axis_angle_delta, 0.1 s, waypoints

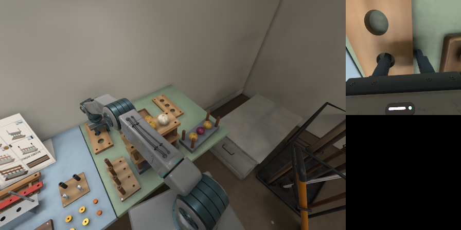R 691 286 13, 0 0 -100, 17 -99 0, 52. Base. Camera -4 118 771, 62 -28 -73, -41 -91 0

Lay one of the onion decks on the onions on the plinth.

position: 0.0 0.0 0.1; rotation: 0.42 -0.45 -0.79 0.2; gripper: 2.0
base: 0.0 0.0 0.0
